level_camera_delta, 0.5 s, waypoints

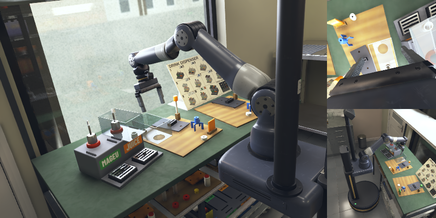R -107 434 1166, 18 96 -19, -71 -1 -70, 110. Base. Camera 620, -5 37 93, 99 13 0

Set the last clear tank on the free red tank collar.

R503608502499500499500 B500500500
